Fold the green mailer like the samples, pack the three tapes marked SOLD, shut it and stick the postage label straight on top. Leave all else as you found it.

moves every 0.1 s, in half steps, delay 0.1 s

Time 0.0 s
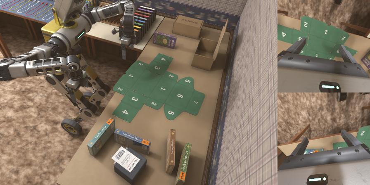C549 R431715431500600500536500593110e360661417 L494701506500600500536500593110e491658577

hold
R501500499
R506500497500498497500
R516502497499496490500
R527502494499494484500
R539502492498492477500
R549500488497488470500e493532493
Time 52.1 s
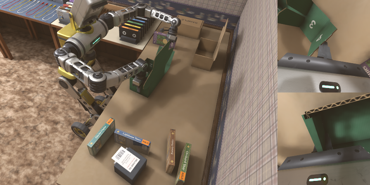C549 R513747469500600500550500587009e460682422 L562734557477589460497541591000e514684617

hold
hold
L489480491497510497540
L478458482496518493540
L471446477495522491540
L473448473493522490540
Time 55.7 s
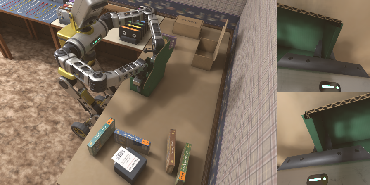C549 R514747470501600500550499587009e460681422 L542745520500600500550500587009e527678589

L503502500
L503512500
L501524499
L501532499
L501536499
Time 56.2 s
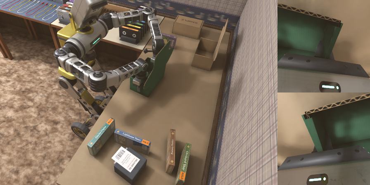C549 R514747470500600500550500587009e460681423 L542746520500600500550500587008e527679589

hold
hold
hold
hold
L501542499501500501509
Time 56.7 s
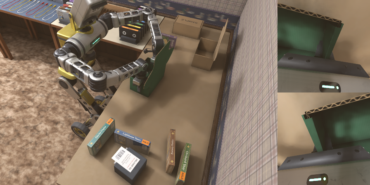C549 R514747470500600500550500587009e460681423 L542746520501600500550500587009e527679589

L503548500
L501550501500500503509
L501548501500500503509
hold
L501548501503500503500
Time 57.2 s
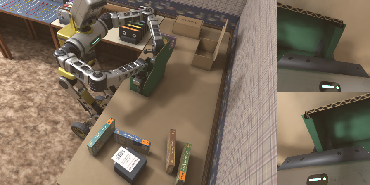C549 R514747470500600500550500587009e460681423 L542747519501600499550500587010e527680589

hold
L500546503
L500530503
L500516503
L500512500
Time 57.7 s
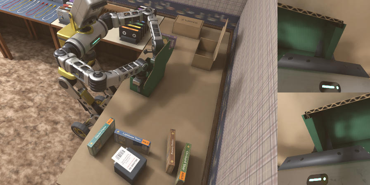C549 R514747470500600500550500587009e460681423 L542747520501600499550500587010e527679589

hold
hold
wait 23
R499508499501500501540 L501508499501500501534
R499496501501502501540 L501496499
R499458501501502501540 L501456499
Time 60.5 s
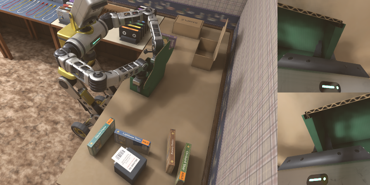C549 R514747470500600500550500587010e460681423 L542747520501600500550500587030e527679589

R500412503500500500513 L499410499
R493380504500500500500 L494382505e490448509
R482378498500504500500 L488382514e486448515
R469390477500518500500 L470390527501494499500e482452525
R454406452500532500500 L450404540503488497500e477458537
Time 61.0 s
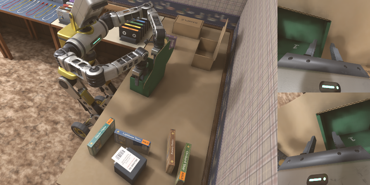C549 R512725470500600500551500586054e458670422 L542725521500600500550500587044e525670591

R440436427500550500500 L428430554506482497500e473468548
R433462410500562500500 L412456563509476495500e472478552
R429478400501568501500 L404470570510472493500e469484555
R428480398501568501500 L403474571509472495500e467486553
R431484396499568501500 L401474573509472495500e466486549
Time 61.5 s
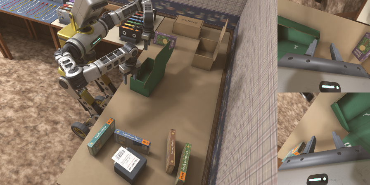C549 R496708450500600500584499554054e437664409 L522707535505600506534493594044e518662604

R438488392499566501500 L407478567509474495500e468488542
R447496387500562503500 L441488542506484497500
R454502386501560501500 L478496514503494500500
R458506382500558500500 L499500501
R460508380499556501500e440514493 L500502500
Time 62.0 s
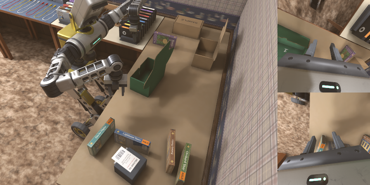C549 R480706421500600501600500497054e413668401 L505702549507599512517487598044e511660613

R462510380499556501500e453512496
R465508386497554500500
R473506416499540501500
R484504452499522501500
R497502481497508500500
